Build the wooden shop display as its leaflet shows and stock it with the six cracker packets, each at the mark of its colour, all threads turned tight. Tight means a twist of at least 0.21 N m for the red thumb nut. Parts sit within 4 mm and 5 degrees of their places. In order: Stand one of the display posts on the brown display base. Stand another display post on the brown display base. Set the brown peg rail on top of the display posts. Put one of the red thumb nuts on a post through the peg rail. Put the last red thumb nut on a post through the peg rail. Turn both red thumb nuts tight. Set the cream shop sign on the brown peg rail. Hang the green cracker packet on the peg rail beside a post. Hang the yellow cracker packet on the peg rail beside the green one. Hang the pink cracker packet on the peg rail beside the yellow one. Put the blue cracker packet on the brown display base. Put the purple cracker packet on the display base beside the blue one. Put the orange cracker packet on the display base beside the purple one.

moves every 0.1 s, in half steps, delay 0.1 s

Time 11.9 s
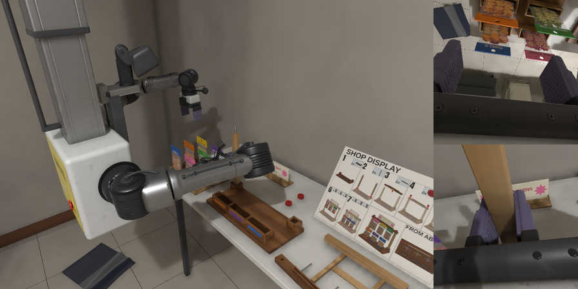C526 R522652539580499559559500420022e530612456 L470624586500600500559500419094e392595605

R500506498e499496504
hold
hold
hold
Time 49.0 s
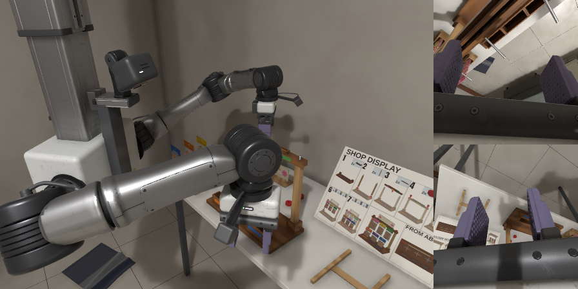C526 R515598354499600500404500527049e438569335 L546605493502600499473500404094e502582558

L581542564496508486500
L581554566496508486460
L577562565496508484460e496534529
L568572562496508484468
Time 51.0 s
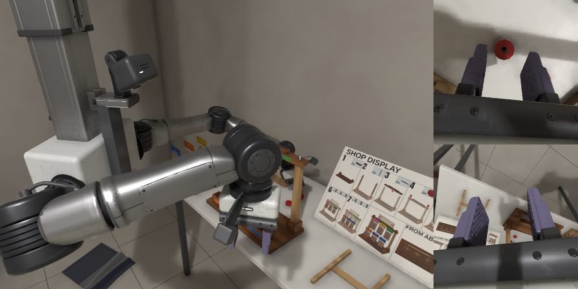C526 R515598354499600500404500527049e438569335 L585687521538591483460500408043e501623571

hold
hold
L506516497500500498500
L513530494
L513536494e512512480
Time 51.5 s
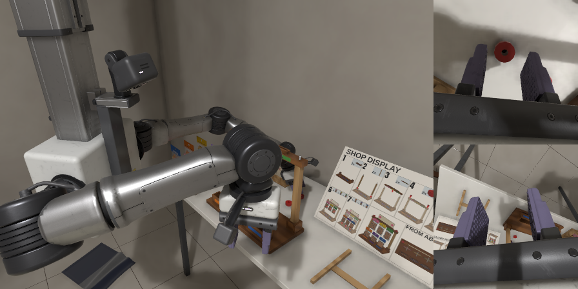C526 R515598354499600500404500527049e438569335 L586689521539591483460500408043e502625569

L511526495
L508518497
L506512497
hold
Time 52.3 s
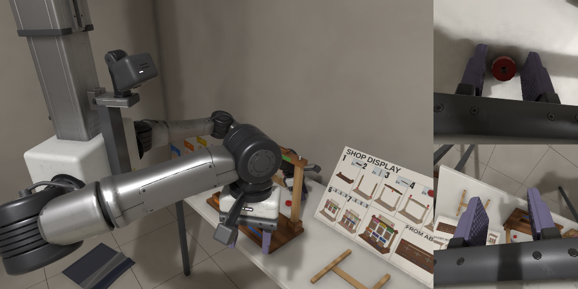C526 R515598354499600500404500527049e438568335 L588694520539590482460500408043e503626567

hold
L500500500500500500472
hold
hold
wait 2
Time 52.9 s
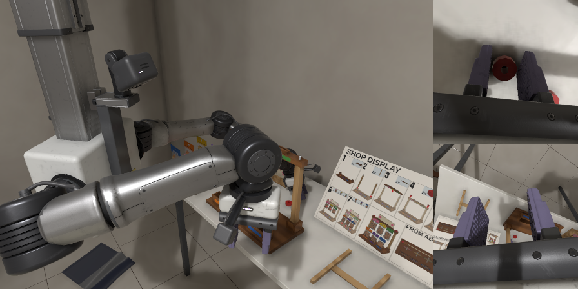C526 R515598354499600500404500527049e438568335 L588694520539590482460500408027e503626567

hold
L502482500
L504452498500496500500
L508418497500490502500
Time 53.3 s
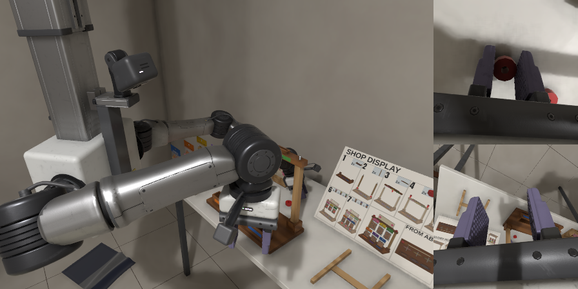C526 R515598354499600500404500527049e438568335 L589692520539590482460499408027e503626567

L513398492499484506500e507452495
L515388490497478508500e511448489
L514384486497474508500e512448482
L510386485497474508500e512452480
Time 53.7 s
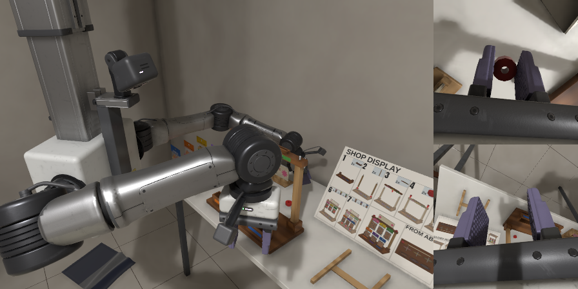C526 R515598354499600500404500527049e438569335 L591669518537592487474497403027e504615566

L508386481497474508500e513448474
L503386475497474506500e511448474
L499388474499474506500e509448473
L492390467499472504500e508448471
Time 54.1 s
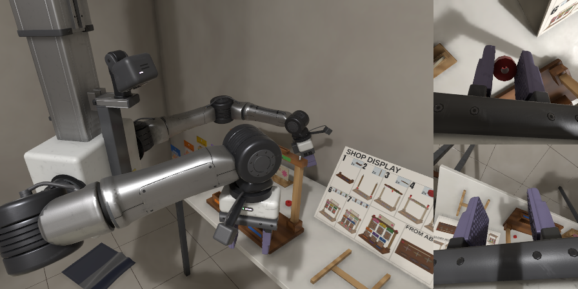C526 R515598354500600500404500527049e438568335 L592645513535593492493494400027e507604561

L485394462500470504500e506442467
L478398452500470504500
L473404445502470502500
L466416436504466500500
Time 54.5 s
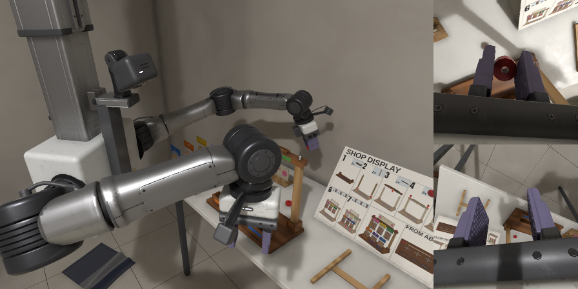C526 R515598354499600500404500527049e438569335 L588624504533594499514494401027e508593554

L458424425504464498500
L453440417506464497500
L450456409507464495500e506454435
L448472406509464493500e505458429
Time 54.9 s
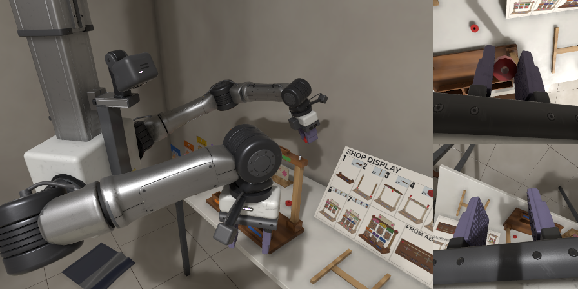C526 R515598354499600500404500527049e438569335 L580612490534593510536497407027e509586546

L448484408509464493500e507468425
L458498421507470495500e508484433
L471510443505480495500e506492451
L484518468504488498500
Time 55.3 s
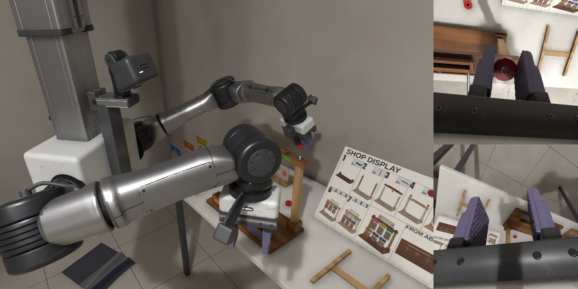C526 R515598354499600500404500527049e438569335 L570610472535590524557500418027e510579529

L493518489
L500514498
hold
hold
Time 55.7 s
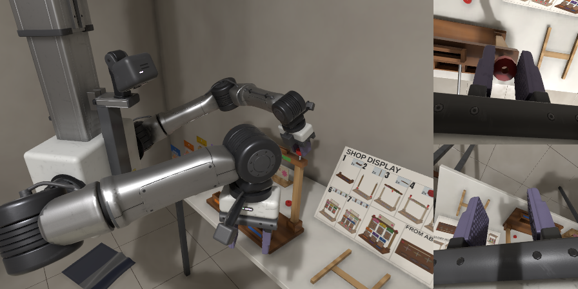C526 R515598354499600500404500527049e438569335 L569613470535590526559501419027e511580528

hold
L500502500
L500504502
L500508504498500500500
L500508502
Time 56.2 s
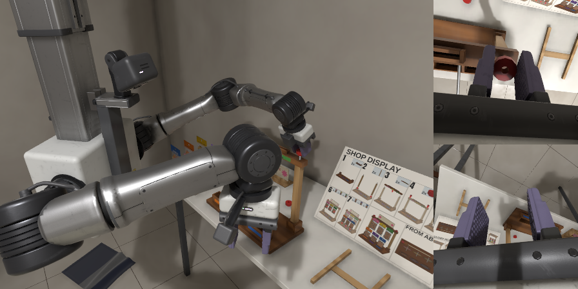C526 R515598354499600500404500527049e438569335 L569613471535590526559500419027e511581528

L500508500
L500506500
L500508500
L500508500
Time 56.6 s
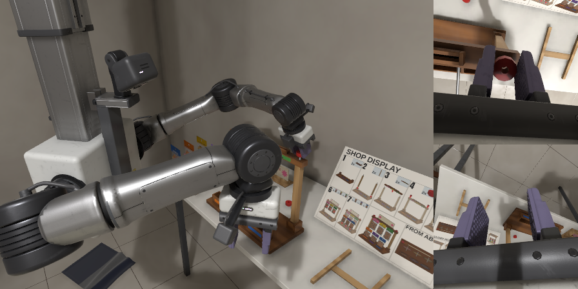C526 R515598354499600500404500527049e438569335 L569615471535590525559500419027e511581529

L500506500
L500506500
hold
hold
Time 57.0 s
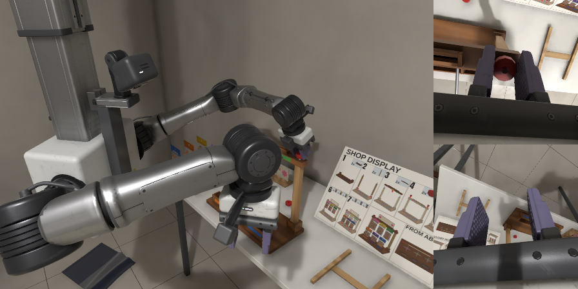C526 R515598354499600500404500527049e438569335 L569616471534590525559500419027e511582529

L500502500500500500516
hold
hold
hold
hold
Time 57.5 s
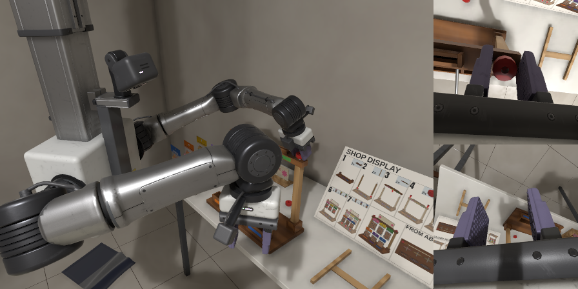C526 R515598354499600500404500527049e438569335 L569617471534590525559500419040e511582529

hold
L500494500
L494472497
L490450499500504498500
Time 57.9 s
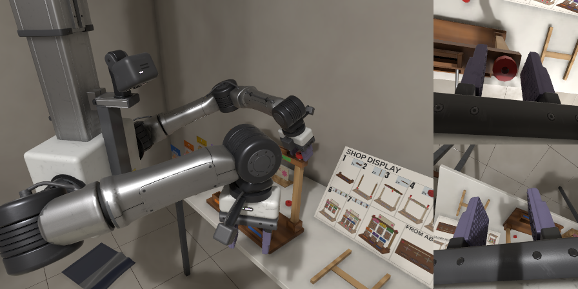C526 R515598354499600500404500527049e438569335 L569616471534590525559500419043e511581529

L510448531500514498500
L537464570498524500500e487492554
L552480596498532502500e487504570
L551492600498536500500e487512574
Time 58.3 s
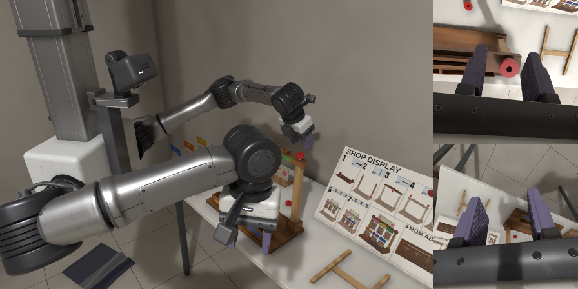C526 R515598354499600500404500527049e438569335 L571607477537590521552499414043e509579534

L547506599500538500500
L541520598500538500500
L532536593498538500500
L525550586498538500500
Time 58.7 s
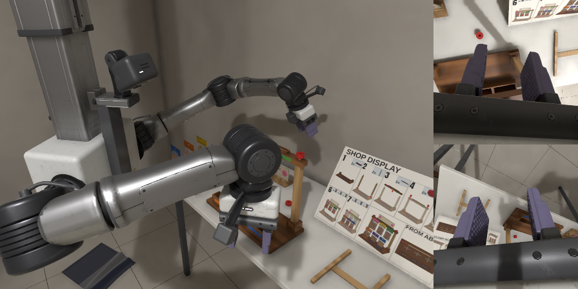C526 R515598354500600500404500527049e438569335 L581608497541591511527499404043e507584549

L515564575500540498500e477540571
L506576566500540498500
L497588555500538500500
L492598547500538500500
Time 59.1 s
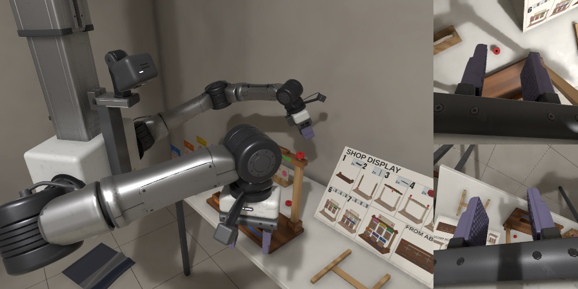C526 R515598354500600500404500527049e438569335 L585620513542591498500498400043e502592564

L486604536500540500500
L483606526500538500500
L478610515500538500500e476546537
L476610505500538500500e483540526
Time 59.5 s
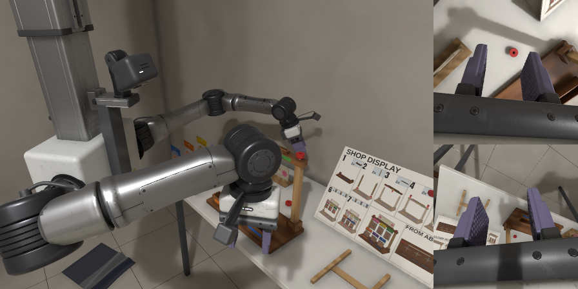C526 R515598354499600500404500527049e438569335 L582644521540591486470498405043e497606576

L473612497500540500500e486538520
L474608489500540498500
L473602481502538498500
L474596473502538500500
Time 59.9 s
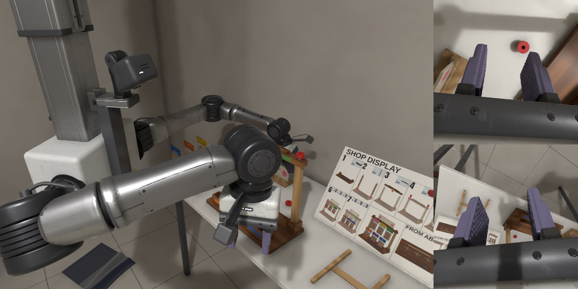C526 R515598354499600500404500527049e438569335 L577666520535590475444499417043e495614579

L478586467502538500500
L479576464500534498500
L486554469500526498500
L489538477500520500500
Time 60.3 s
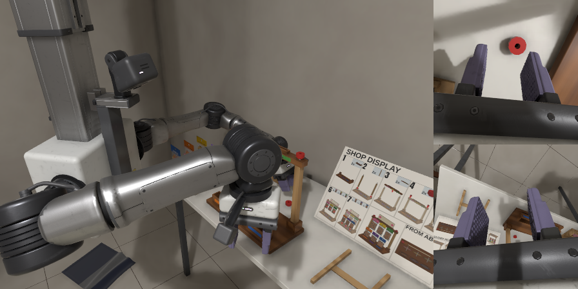C526 R515598354499600500404500527049e438569335 L572683513529590468425500434043e497621577

L496520486500514500500
L497512492500508500500
L498506496
hold
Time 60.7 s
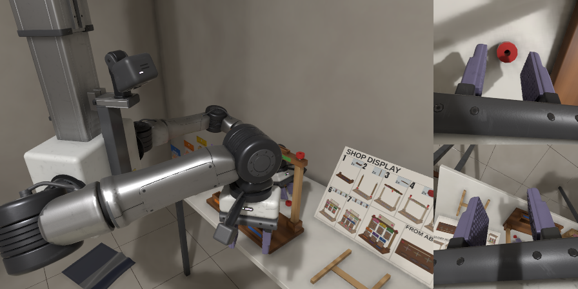C526 R515598354499600500404500527049e438569335 L571687511526590466420500440043e497623575

L500500500
hold
hold
hold
L503514494
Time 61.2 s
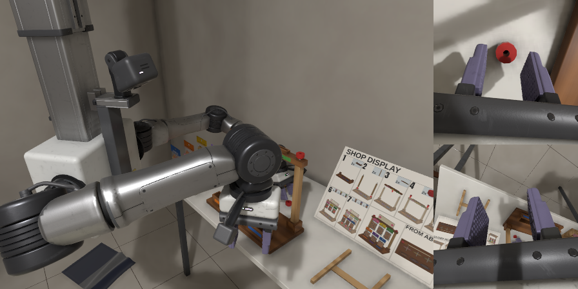C526 R515598354499600500404500527049e438569335 L571687511526590466420500440043e497623575

L506528487502502502500e512506482
L506532487e512506482
L505524489
L503516496
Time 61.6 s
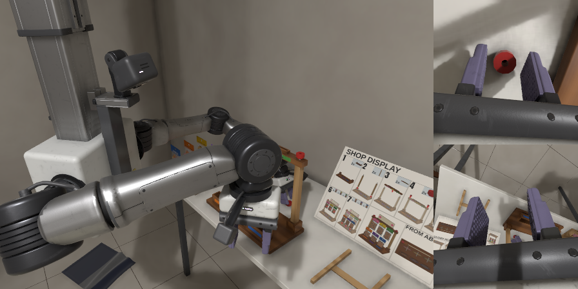C526 R515598354499600500404500527049e438569335 L572693508525591466419500441043e500624572

L504510498
hold
L502502498
hold
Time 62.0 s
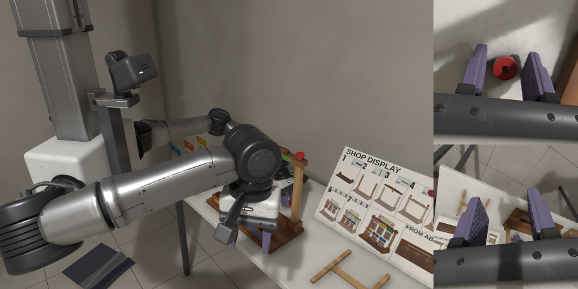C526 R515598354499600500404500527049e438569335 L573694508525591466419500441043e500625571

hold
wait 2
L500500500500500500472
hold
hold
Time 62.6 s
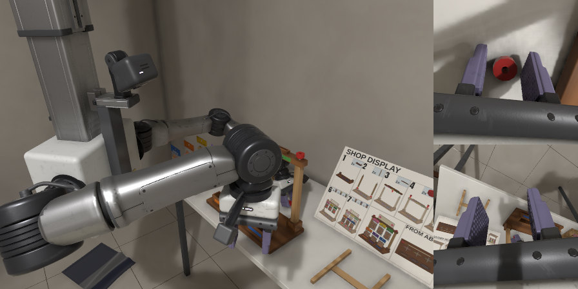C526 R515598354499600500404500527049e438569335 L573694508525591466419500441037e500625571

hold
hold
hold
L498484500
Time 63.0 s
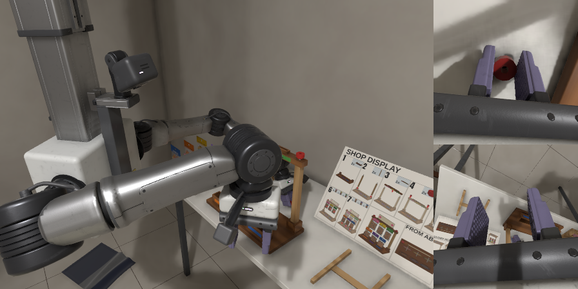C526 R515598354499600500404500527049e438569335 L573694508525591466419500441027e500625571

L498452502500500502500
L498420502504500503500
L500398504509502509500e502448502
L500388504516502514500
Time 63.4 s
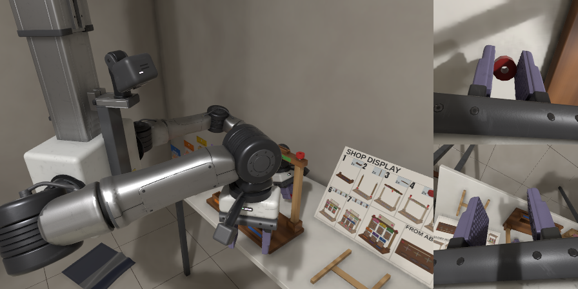C526 R515598354499600500404500527049e438569335 L572680508522592469419500441027e500619573

L503386506520502518500
L500386504522502517500
L500386504524500517500
L498386502524500517500e523438457
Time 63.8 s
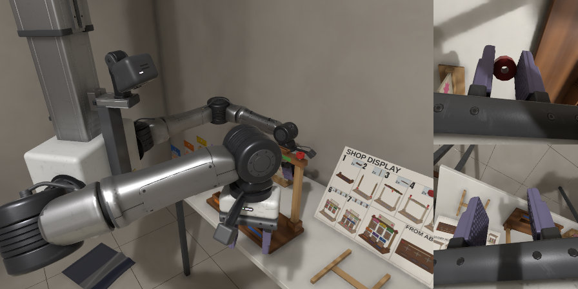C526 R515598354499600500404500527049e438569335 L572657510511598483419499442027e503608568

L498390502524498517500e519436455
L496406500520498514500
L494432501515498510500
L494454501509500507500
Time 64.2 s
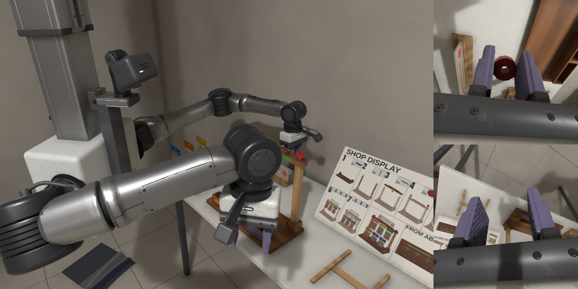C526 R515598354499600500404500527049e438568335 L572638510502600497419500441027e505597561

L496470499506500503500
L498484498
hold
hold
